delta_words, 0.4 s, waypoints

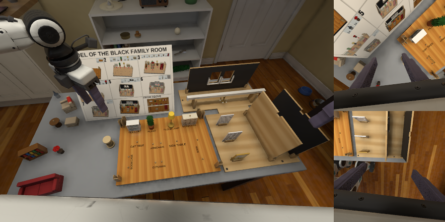R 418 278 173, 0 100 0, 100 0 2, 128. L -261 401 322, 1 100 0, 87 -1 -49, 70. Base. Head 2 54. Camera 566, 0 81 59, 100 0 0

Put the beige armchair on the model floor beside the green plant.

R down 1 tipaway 0 L left 151 down 28 away 48 cw 17 tipleft 1 B500500500
